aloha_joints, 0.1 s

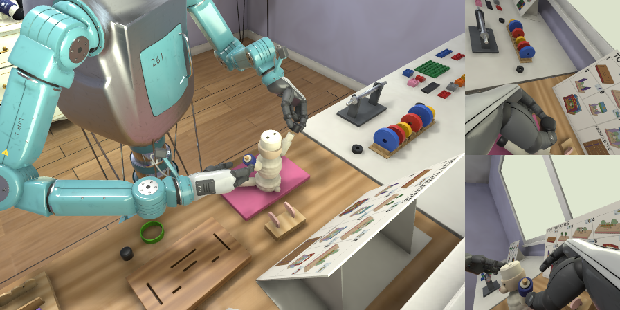R joints -11 45 -13 116 127 -17 -28, 410 -165 912, 19 92 -35, 95 -8 29, 27, tips 15 17 124, 15 76 125, 6 43 74. L joints 27 19 -39 119 13 -77 126, 497 25 922, 34 -83 -44, -62 -55 56, 13, tips 15 -27 124, 15 -65 125, 7 -44 63. Torso joints 307. Base. Camera 612 -671 1460, -29 67 -68, 92 38 -2
[0.478, 0.324, -0.685, 2.076, 0.232, -1.342, 2.195, 0.14, 0.015, -0.027, 0.124, 0.015, -0.065, 0.125, 0.007, -0.044, 0.063, -0.185, 0.781, -0.220, 2.020, 2.210, -0.293, -0.495, 0.29, 0.015, 0.017, 0.124, 0.015, 0.076, 0.125, 0.006, 0.043, 0.074, 0.307, 0.000, 0.000, 0.000]

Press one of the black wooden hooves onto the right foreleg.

[0.467, 0.317, -0.694, 2.071, 0.215, -1.333, 2.199, 0.00, 0.016, -0.041, 0.120, 0.018, -0.050, 0.120, 0.007, -0.044, 0.062, -0.185, 0.781, -0.220, 2.019, 2.210, -0.293, -0.495, 0.28, 0.015, 0.017, 0.124, 0.015, 0.076, 0.125, 0.006, 0.043, 0.073, 0.307, 0.000, 0.000, 0.000]
